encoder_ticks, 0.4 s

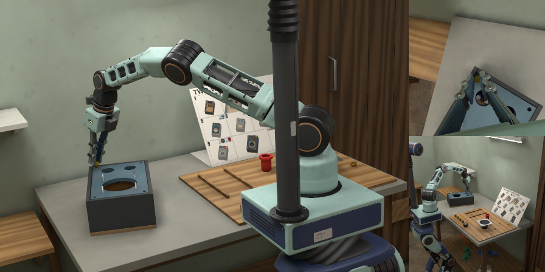R joints -45 59 -32 57 34 50 -13, 679 377 146, 32 16 -93, 47 -88 1, 14. Torso joints 354. Base. Camera -1165 812 796, 87 -39 -31, -43 -90 -7
1530,2714,1679,2701,2430,2622,1896,14,354,0,0,2048

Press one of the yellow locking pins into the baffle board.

1535,2731,1688,2705,2433,2602,1892,0,354,0,0,2048
